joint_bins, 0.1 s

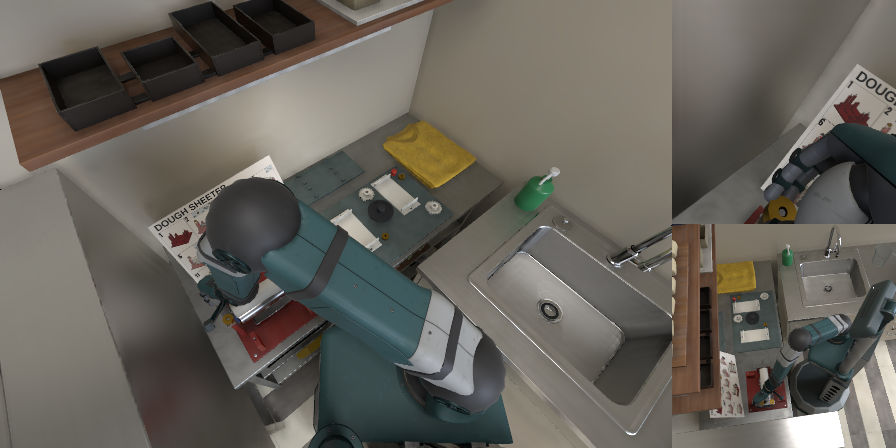R joints -67 49 116 -24 20, 244 503 179, -17 13 -98, 62 78 0, 17, tips 12 31 123, 24 58 124, 8 66 125. Torso joints 884. Base. Camera 9 174 971, 53 1 -85, 1 -100 0

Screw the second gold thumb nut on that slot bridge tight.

128 128 128 128 128 55 128 126 128 129 130 128 128 130 128 128 128 128 128
